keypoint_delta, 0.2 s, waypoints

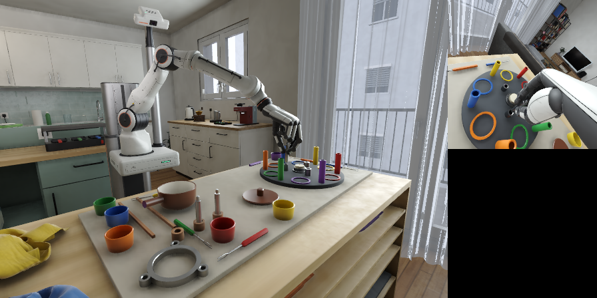R 254 196 921, 3 100 -2, 91 -4 -42, 1, tips 21 55 177, 34 77 178, 9 78 178, -14 60 80, -31 59 72. Base. Camera 315, -1 20 98, 100 3 0

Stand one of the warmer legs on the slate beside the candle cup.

R498499500505501497497501501t502513496i498493497m499495497r500500500l501500500 B500500500
